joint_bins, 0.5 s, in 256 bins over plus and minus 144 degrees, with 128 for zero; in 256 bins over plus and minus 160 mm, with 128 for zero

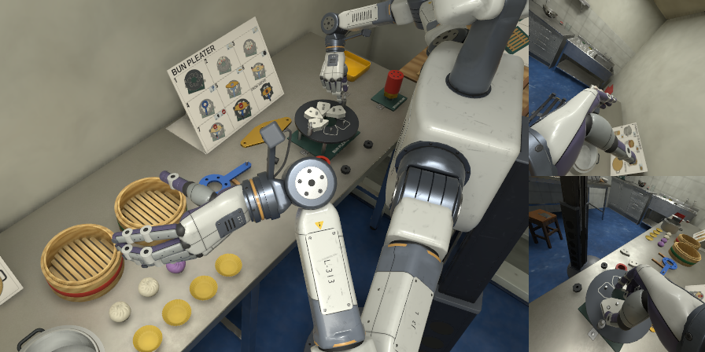R joints 51 75 -83 64 127 -87 -106, 338 -524 157, -34 0 -94, 0 100 0, 32, tips 15 14 124, 15 79 126, 6 44 74, -10 41 66, -21 39 59. L joints -2 74 46 140 36 -96 135, 438 474 667, 98 -4 -22, -3 -100 4, 96, tips 15 12 123, 21 -106 124, 4 -106 125, -13 -107 122, -28 -104 102. Torso joints 888. Base. Camera 158 839 1220, 20 -64 -74, -94 -35 4

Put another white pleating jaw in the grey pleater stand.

125 135 130 134 137 136 139 85 128 128 128 128 128 128 128 128 128 128 128 128 128 128 128 128 128 128 128 128 128 128 255 128 128 128 128 128 128 128 128 128 128 128 128 128 128 128 128 128 128 128
